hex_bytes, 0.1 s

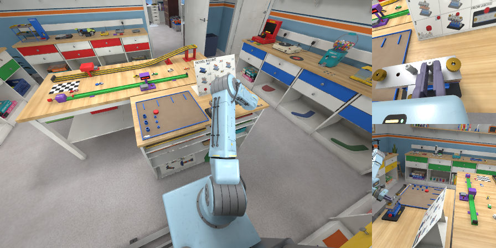R 317 551 769, -39 36 85, 91 0 42, 11. Base. Camera 696, 0 75 66, 100 0 0

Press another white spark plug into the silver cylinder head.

800800800800800800FFF800800800
